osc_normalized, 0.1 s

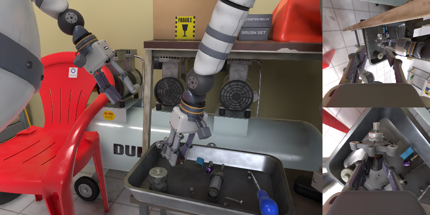R 419 -201 76, 12 25 -96, 69 -72 -10, 30. L 438 -28 246, 10 -56 -82, -10 -83 55, 54. Camera -196 -334 411, 92 27 -30, 28 -96 0

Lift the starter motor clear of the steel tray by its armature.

[-0.010, -0.003, 0.017, -0.029, -0.032, 0.081, 0.65, -0.016, -0.022, -0.056, -0.106, -0.025, -0.012, 0.10]
